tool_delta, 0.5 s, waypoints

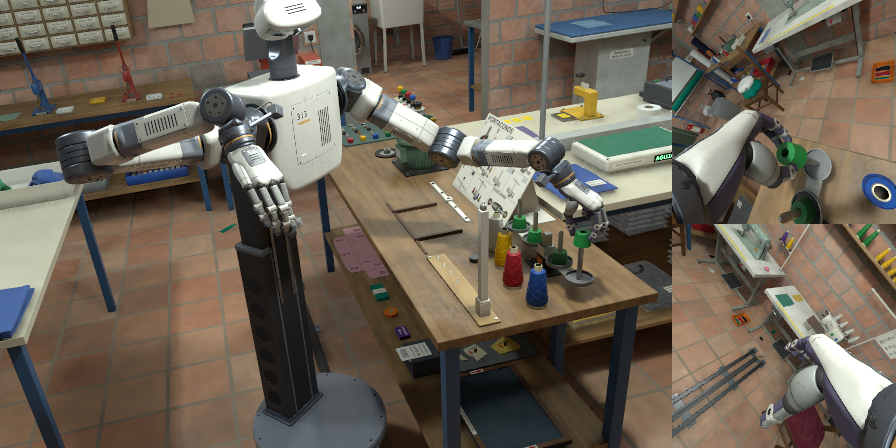R -170 500 1084, 0 100 0, 59 0 -81, 96, tips 15 -12 123, 21 106 124, 4 106 125, -13 107 122, -28 104 102. L 555 785 1430, 1 100 1, -85 0 53, 30, tips 15 -23 124, 25 -68 125, 6 -68 125, -10 -43 56, -22 -42 51. Base. Camera 976, -4 44 90, 100 10 0

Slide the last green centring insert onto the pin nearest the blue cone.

R500500500t500500500 L501500560500500500485t501487497i499506499m500507498r500500500l500500500 B500500500
